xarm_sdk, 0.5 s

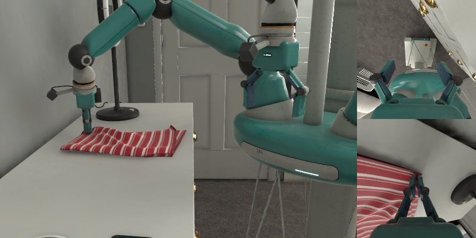R 482 -528 835, -12 -25 -96, -42 -86 28, 4. L 394 71 971, 0 0 -100, 0 -100 0, 96. Camera 951 409 1127, -65 -71 -26, -73 68 -1
right.set_servo_cartesian([481.7, -528.1, 834.9, 163.8, 0.1, -26.1])
right.set_gripper_position(34)
left.set_servo_cartesian([393.9, 70.8, 971.5, 180.0, 0.1, -0.1])
left.set_gripper_position(850)

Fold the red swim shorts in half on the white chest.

right.set_servo_cartesian([477.2, -538.0, 829.2, 163.8, 0.1, -26.1])
right.set_gripper_position(159)
left.set_servo_cartesian([393.8, 71.1, 971.5, 180.0, 0.0, -0.1])
